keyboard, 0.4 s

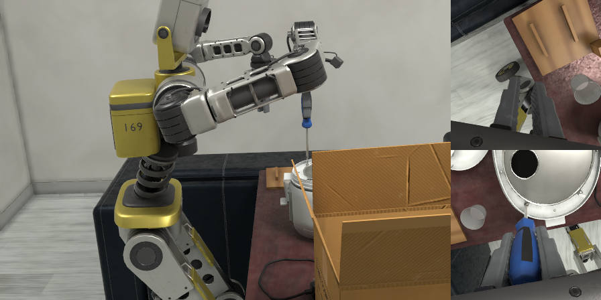R 184 496 1678, 0 100 -4, -7 -4 -100, 24. L 83 574 2014, -1 100 0, 72 0 -70, 15. Base. Camera 817, -2 33 94, 100 7 0

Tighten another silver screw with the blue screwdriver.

R> a3 s9 i4 e15 l1 x24
